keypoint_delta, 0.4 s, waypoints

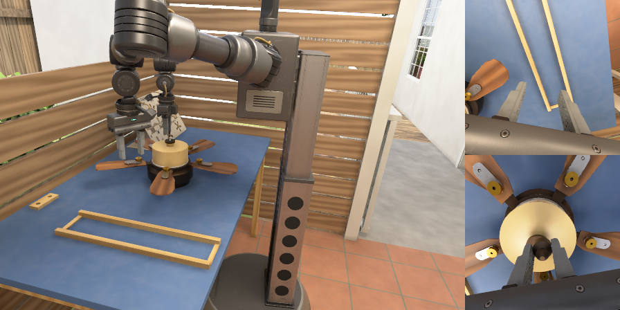R -257 444 1291, 0 100 0, 12 0 99, 26. L -277 370 859, 0 100 0, -71 0 -70, 48. Base. Camera 1436, 2 39 92, 100 -6 0

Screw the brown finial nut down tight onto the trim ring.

R513508487502501511499501487 L500500500 B500500500
